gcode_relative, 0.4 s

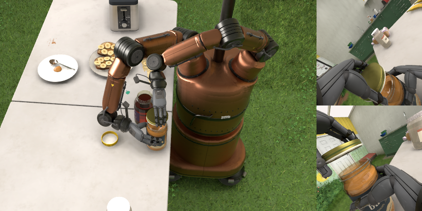R 411 -269 92, -30 94 -18, 95 30 -1, 81, tips 14 -11 103, 17 89 104, 3 86 106, -11 87 102. L 411 -270 185, 23 2 -97, -95 -20 -23, 81, tips 12 11 103, 18 -88 104, 3 -87 106, -11 -84 103. Camera 1420 -239 1399, -66 -2 -75, -6 100 3

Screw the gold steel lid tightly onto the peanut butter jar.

T1 G91 G1 X0.0 Y0.0 Z0.0 A0.0 B0.0 C0.0 S70.9
T2 G91 G1 X0.5 Y-0.8 Z-24.3 A-0.7 B-0.7 C0.8 S71.0
